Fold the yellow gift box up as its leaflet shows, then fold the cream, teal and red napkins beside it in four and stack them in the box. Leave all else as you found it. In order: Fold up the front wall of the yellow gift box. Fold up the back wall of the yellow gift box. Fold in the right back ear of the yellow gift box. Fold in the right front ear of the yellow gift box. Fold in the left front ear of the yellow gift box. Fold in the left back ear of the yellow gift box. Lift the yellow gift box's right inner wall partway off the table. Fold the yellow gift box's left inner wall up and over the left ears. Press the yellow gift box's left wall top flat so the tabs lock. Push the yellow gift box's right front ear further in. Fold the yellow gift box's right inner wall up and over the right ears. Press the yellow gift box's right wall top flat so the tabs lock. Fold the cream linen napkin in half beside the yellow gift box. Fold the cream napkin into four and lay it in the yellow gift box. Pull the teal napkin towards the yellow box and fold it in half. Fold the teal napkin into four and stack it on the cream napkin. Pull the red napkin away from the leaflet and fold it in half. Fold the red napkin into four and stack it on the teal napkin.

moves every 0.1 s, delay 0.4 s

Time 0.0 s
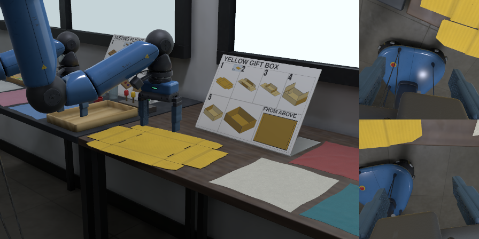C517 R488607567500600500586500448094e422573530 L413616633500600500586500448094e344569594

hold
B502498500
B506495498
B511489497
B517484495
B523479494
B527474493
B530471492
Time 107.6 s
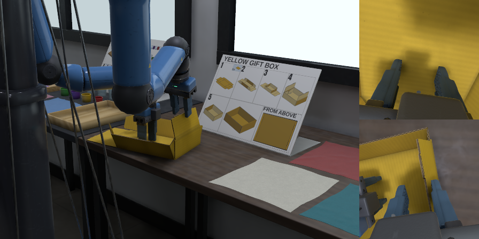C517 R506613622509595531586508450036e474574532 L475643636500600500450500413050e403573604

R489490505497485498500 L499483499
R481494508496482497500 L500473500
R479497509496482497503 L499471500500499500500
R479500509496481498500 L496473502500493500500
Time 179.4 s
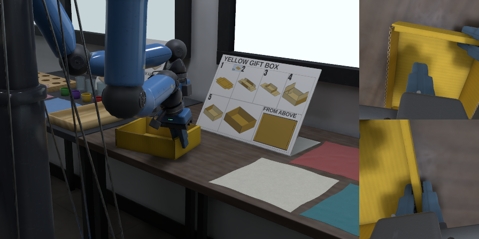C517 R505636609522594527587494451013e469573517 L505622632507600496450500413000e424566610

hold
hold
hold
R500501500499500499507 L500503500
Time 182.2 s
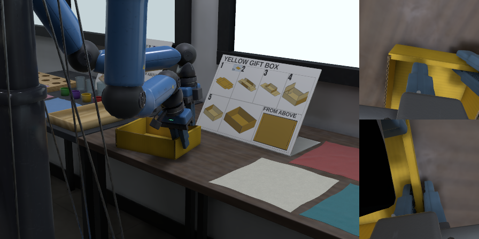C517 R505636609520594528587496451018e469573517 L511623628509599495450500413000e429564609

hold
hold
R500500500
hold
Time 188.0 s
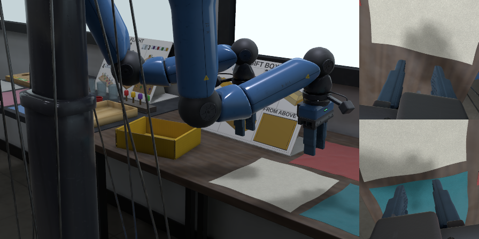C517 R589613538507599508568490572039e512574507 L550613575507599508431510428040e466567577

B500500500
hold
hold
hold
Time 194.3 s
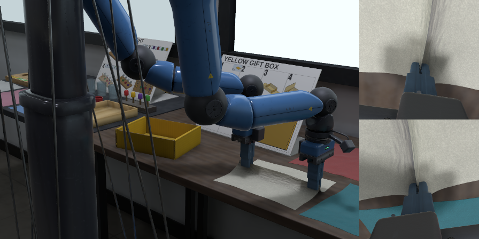C517 R591638538500600500569500572002e516574509 L552637575501600500431500428002e473563578

R500468500503500497500 L500468500503500497500
R500471500 L499471500
R500476500 L499477500
R501487501 L500487500
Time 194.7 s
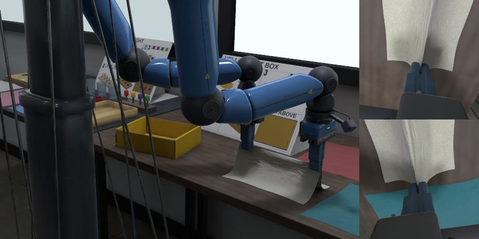C517 R591624538503600504569495572002e514574508 L552623575504600503431505428002e469565577

hold
R500500500
hold
hold
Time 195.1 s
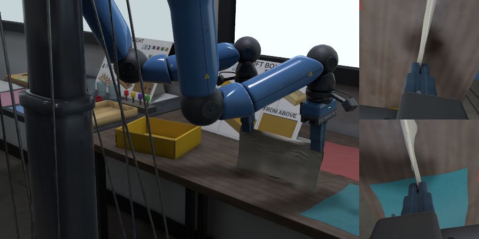C517 R591611538506600506569491572002e515574508 L551611575507600506431509428002e469565577

hold
R500500499
R500500499
hold
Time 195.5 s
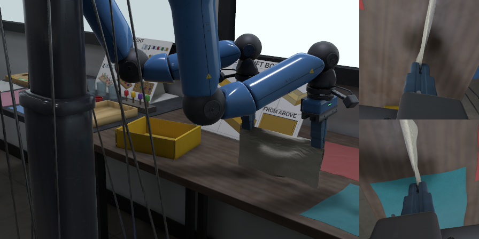C517 R591610538506600506569492572002e515574509 L552610575506600505431508428002e469565577

L500499500
hold
hold
L500500500
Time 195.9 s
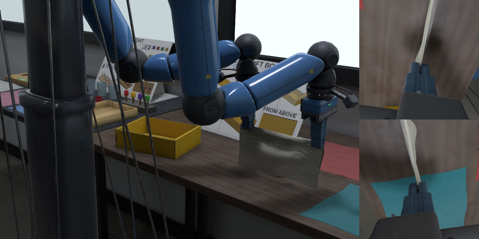C517 R591610538506600506569492572002e515574509 L552610575506600505431508428002e469565577

hold
hold
hold
hold
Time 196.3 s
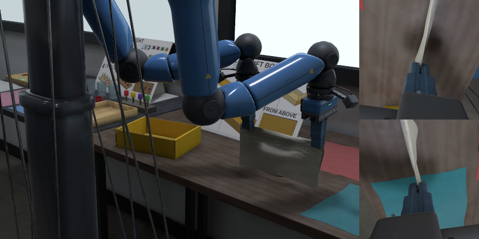C517 R591610537506600506569492572002e515574509 L552609575506600505431508428002e469565577

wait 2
R495500499500505500500 L502500505501505500500
R490500497500510500500 L504500511500510500500
R488500497500512500500 L505500513500512500500
R487500498500512500500 L505500513500513500500
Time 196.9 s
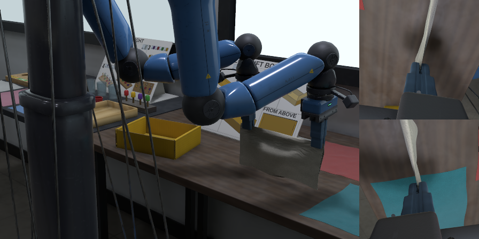C517 R591610537506600506569492572002e515574509 L552610575506600505431508428002e469565577

R486500499499513500500 L505501513500513500500
R485501499499514500500 L506501513500514500500
R484501499500514501500 L508500513500514500500
R483500499500515501500 L509500512500515500500
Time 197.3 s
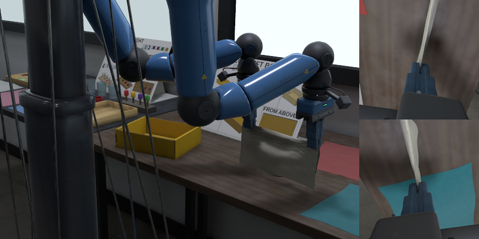C517 R588610537506600506576492565002e511574507 L553610578507600505424508435002e470564578

R483500500500516500500 L509500512500515500500
R482501501500515500500 L509500511500515500500
R481501502500515501500 L509500510500516500500
R481500503500516501500 L509501510501516500500
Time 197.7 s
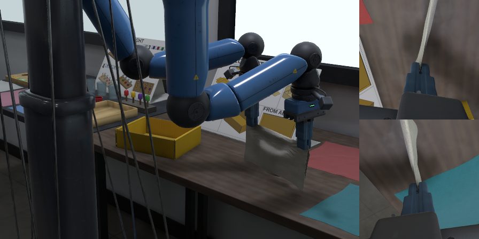C517 R581610536507600503589492545002e506574505 L556610584507600503411508455002e473563581

R481500504500516501500 L510500509501516500500
R481500505500516501500 L510500508500516501500
R480501506500516501500 L511500507500515501500
R481501507500515500500 L511500506500515500500
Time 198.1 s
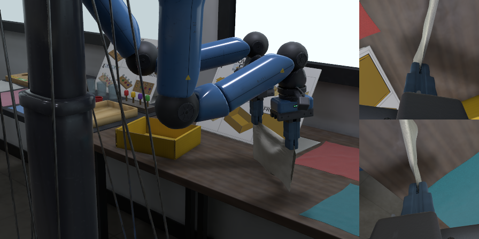C517 R573610537507600502597493523002e499574502 L560610589507600501403507478002e477561583

R481501507500515500500 L510500505500515500500
R482500508500515501500 L509500505500515500500
R482500508501515501500 L509500504500515500500
R483500509501514501500 L508500503500514500500
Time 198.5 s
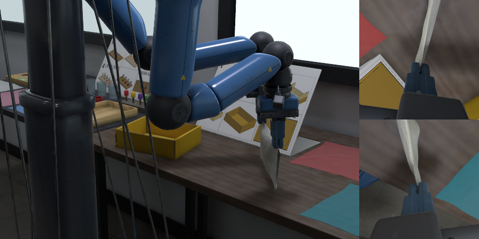C517 R565610539507600500600494501002e495573498 L564611593506600500400506499002e482557585

R484501509500514501500 L508500502500513500500
R485501509500513500500 L508500501501513500500
R486500509500512500500 L508500500501513500500
R487501509500511501500 L506501500500511500500
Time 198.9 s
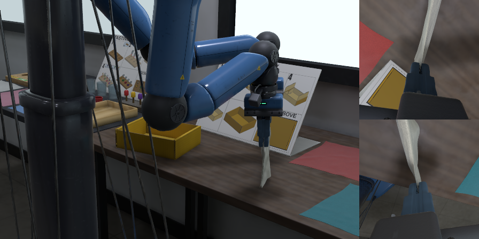C517 R556611543506600498597494475002e493573494 L569611595506600498403506525002e487553586

R489505508501507501500 L500504502500506500500
R490509506 L494509504500502499500
R489513505499500498500 L489513506499500498500
R487515506498500496500 L486515507498500497500
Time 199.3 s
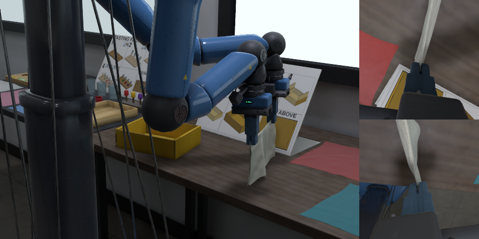C517 R549611547505600497590494457002e494572491 L573611596505600498411505544002e491549587

R485516508498500495500 L485516508497500495500
R484517509497500495500 L485517509497500494500
R484518509497500495500 L484518509497500494500
R484518509497500494500 L483519509497500494500
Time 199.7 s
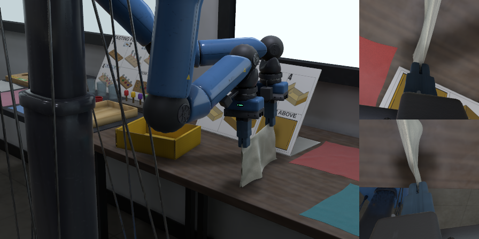C517 R545615550506600497587493451002e495572489 L571615597506600497413507549002e488551588

R483518509496500493500 L484519509496500493500
R483518509496500493500 L484519509496500492500
R483518509496500493500 L483518510496500492500
R483518509496500493500 L483518510496500492500
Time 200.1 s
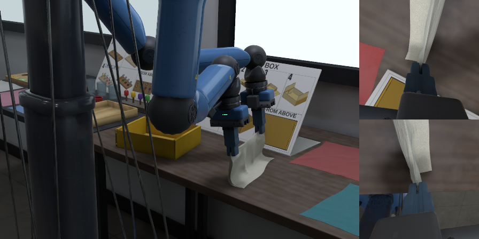C517 R538623554514599492586484452002e498572485 L564623601514599492414516548002e478559590

R484517509496500493500 L484517509496500492500
R484516508496500493500 L485516509496500492500
R485514507496500493500 L486514508496500493500
R487511507497500494500 L487512507497500494500
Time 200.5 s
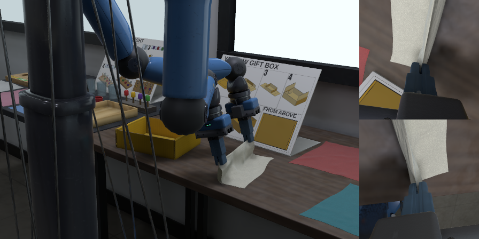C517 R530631558525596486583471453002e504573487 L557631605525596486417528547002e466566591

R489509506497500495500 L489510506497500495500
R491508504497500497500 L491508505498500496500
R495504502499500499500 L495504503499499497500
hold
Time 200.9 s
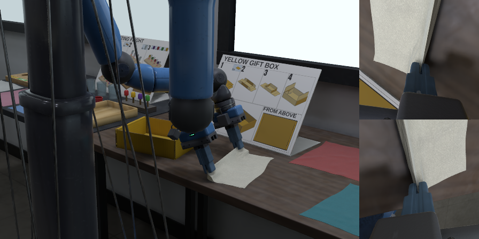C517 R523638562536591480579459455002e508574494 L550638609536591480421541545002e457569591

R500500500500500500500 L500500499500500500500
hold
hold
R499499500500500500510 L499499501500500500510
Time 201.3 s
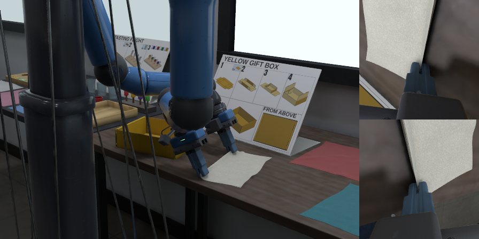C517 R520642564541588477577453457002e508574500 L546642611541588477423547544002e452571591

R498497501500500500518 L498498501500500500518
R497496501 L497496501
R497496501500500500516 L497495502500500500520
R497495501 L497495502
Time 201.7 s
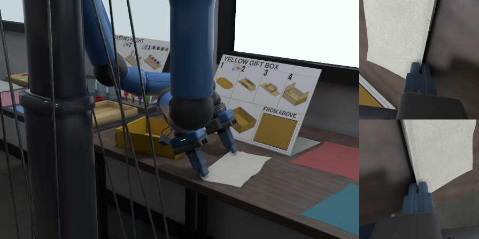C517 R520642564541588477577453457002e508574500 L546642611541588477423547543002e452571591

R496494502500500500504 L497494502500500501510
R494487504501500502500 L494487504501500503500
R493480504503499505500 L491480505502499505500
R502483500503493505500 L490483504502494505500
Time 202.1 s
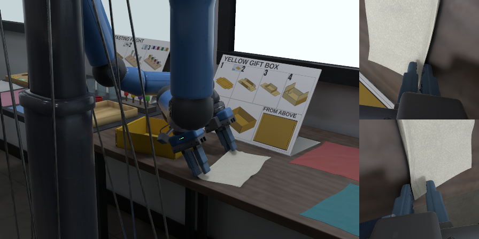C517 R519640564541588477577453457022e508574500 L545640612541588477423547543016e451571591

R514489495503487503500 L491489502501489505500
R519492493503484503500 L491492500500486505500
R520493494504483503503 L491493499500485505503
R520493497504483503500 L491494498499485505500
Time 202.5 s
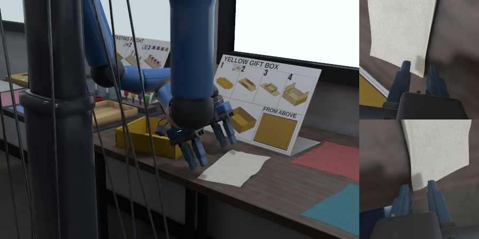C517 R516635566538590479579457456026e508574499 L543635613538590479421543543026e449571590

R519493498503484503504 L492493498499485504504
R519494499502484504500 L491494496499485505500
R519494501502484504504 L491495495498485505500
R518494502502484504500 L492494494498486504500
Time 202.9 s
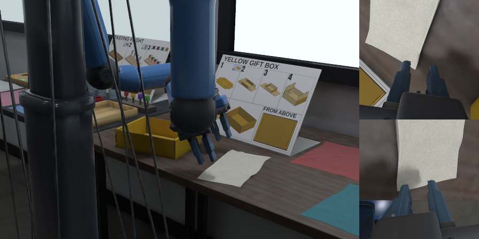C517 R523631564536593493589464474026e508573488 L538631614534593487411537527026e446572588

R518495502502484504500 L493494492498486504500
R518495503502484504500 L493495491497485505500
R517494505502483504503 L494495491497485504503
R515495506501483504500 L495495490497485504500
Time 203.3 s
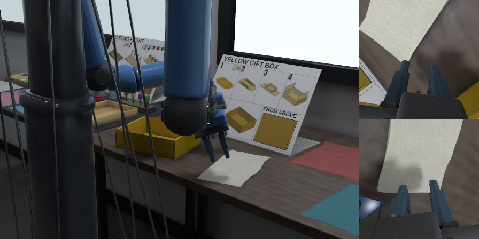C517 R532628563530595505595470495031e504571481 L534628612530595492405530504030e443573586

R514496506500484504500 L495496489497485504505
R514496506500484504500 L496496489497485504500
R513496507500484505500 L497497488496485503500
R512497508500484505500 L499497487496485503500
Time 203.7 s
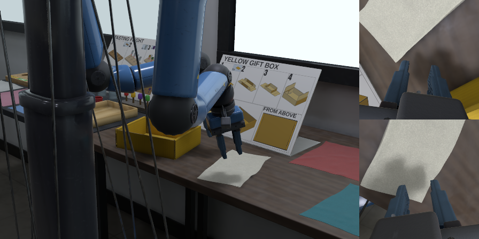C517 R540625565521597514595477519034e497571482 L531625609526597495405524481030e441573584

R511497508500484504503 L500497486496485503500
R510497508499484504500 L501497487496485503500
R509497509499484505504 L502497487495485502503
R507498509499484505500 L503497487495485502500
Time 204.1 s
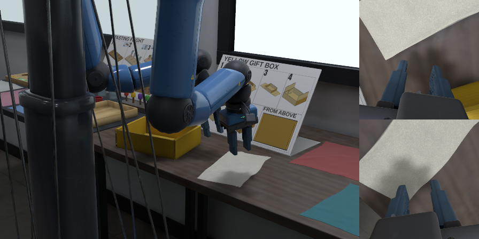C517 R545624567511598518590482539034e497572490 L530624604521598496410518461035e441574583

R506498508499485504500 L504498486495485502504
R505498508498485504500 L505499486495485502500
R505498508497484504500 L505498487496485501500
R503499508498484504500 L506498487496485501500
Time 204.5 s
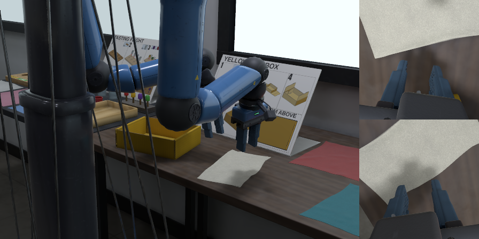C517 R550623571500598519579489560036e501574499 L530623598518598495421512440035e442573583

R502499507498486504503 L507499489495486501500
R501499504498492503500 L505500493497491500500
hold
hold
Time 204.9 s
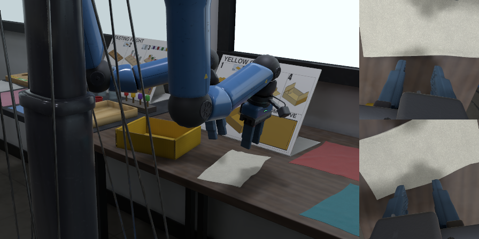C517 R553622574489598515563495578038e508574507 L532622592517598491437504423039e443573582

hold
hold
hold
R503517501500498500500 L503517499500499500503
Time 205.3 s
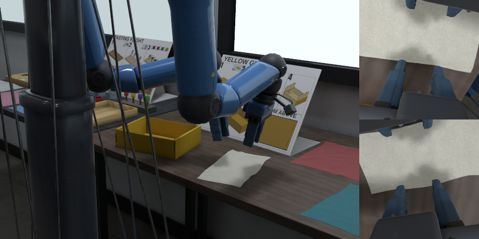C517 R554622577481598510549501587041e512574512 L534622588518598490451500413039e444573582

R505534501500497500503 L505533498500497500505
R505539501500497500500 L506538498500497500500
R505536501500497499500 L506536499500497500500
R503525500 L503525499
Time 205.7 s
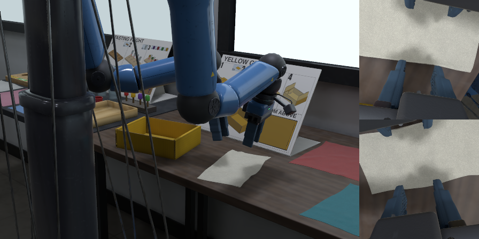C517 R554622577482598510549500587041e512574512 L534622588518598490451500413039e444573582

R500514500 L500514499
R499509500 L499509499
R500508500 L499508500
R500504500
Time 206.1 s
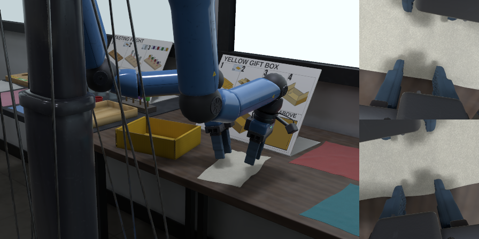C517 R556637577481598509545501589044e514574513 L536637588518598490455500411044e447573582

L500503500
hold
hold
R500502500500500501493 L500503500500500500492
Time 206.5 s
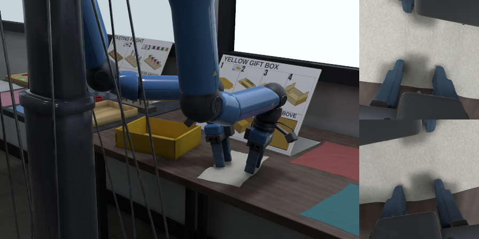C517 R556642577481598509545500590044e514574513 L537642587519598491455500411044e447572582

hold
hold
hold
hold
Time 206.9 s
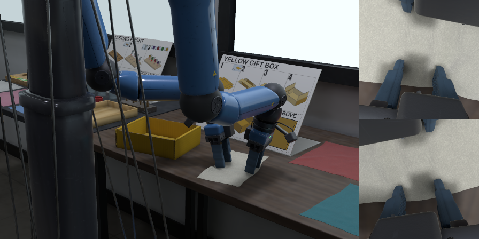C517 R556642578482598509545500590044e514574513 L537642587519598491455500411044e447572582

hold
R500502499500500500496 L500503501500500500497
L500503501500500500497
hold
hold
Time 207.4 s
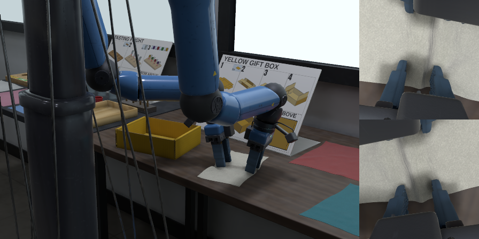C517 R556642578481598509545500590037e514574514 L537642587519598491455500411036e447572582

R500502500499500500494 L499503500500500500493
hold
R500502500500500501500
hold
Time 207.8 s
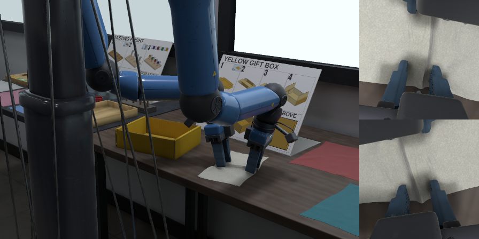C517 R556642578482598510545499590033e514574513 L537642587519598490455500411034e447572582

R500502499500500500495 L500503500500500500496
hold
hold
hold
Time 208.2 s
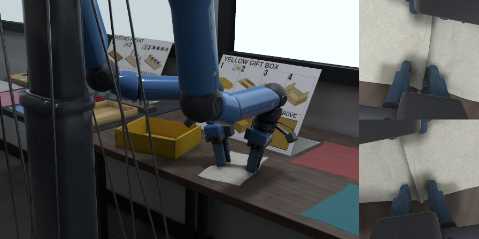C517 R556642578481598509545500590027e514574514 L537642587519598490455500411027e447572582

R500502500500500501495 L499502501500500500494
hold
hold
hold
R500502499499500500495 L500502500500500501495
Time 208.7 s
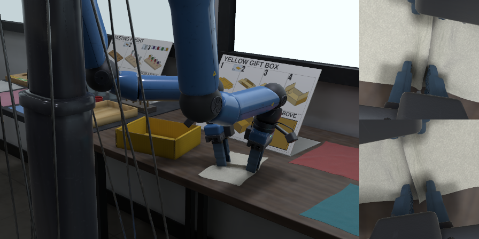C517 R556642578482598510545500590022e514574513 L537642587519598490455500411023e447572582

hold
hold
hold
R500502500500500500496 L500502501500500500495
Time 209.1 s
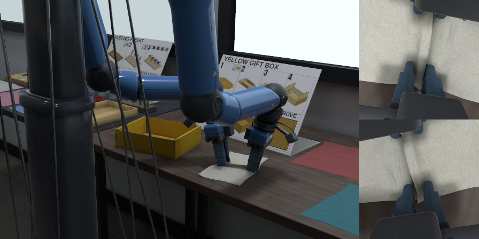C517 R556642578481598510545500590013e514574513 L536642587519598490455500411013e447572582

hold
hold
hold
R500502499500500500497
hold
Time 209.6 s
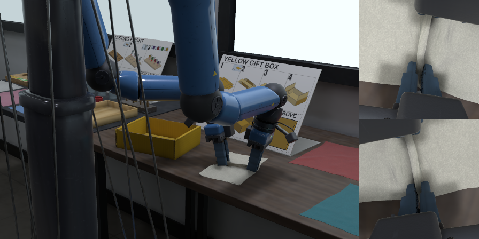C517 R556642578482598509544500590008e514574514 L537642587519598490455500411011e447572582

R500502500500500501505
hold
R500502499499500500500
hold
hold
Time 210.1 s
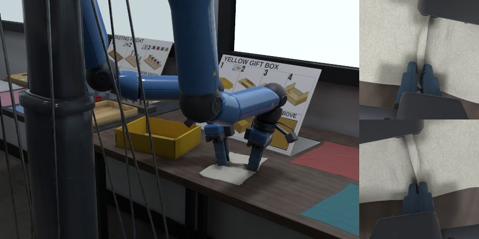C517 R556642578482598510544499590003e514574513 L537642587519598490455499411011e448572582

R500502500500500500497
hold
hold
R500502500500500501509
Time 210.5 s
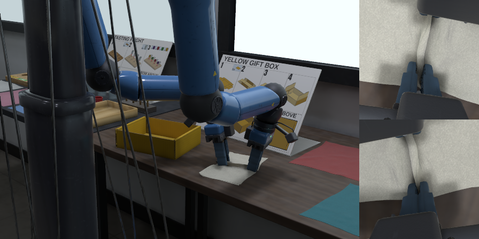C517 R556642577482598509544500590005e514574513 L537642587519598490455499411011e448572582

hold
hold
hold
hold
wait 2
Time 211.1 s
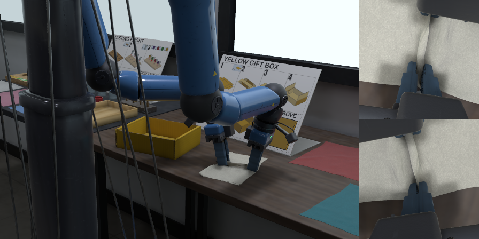C517 R556642577481598509544500590002e514574514 L537642587519598490455500411011e448572582

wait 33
R500502500500500500495 L499502500500500500495
hold
hold
L500502500500500500495
L500502500500500500495
L499502500500500500495
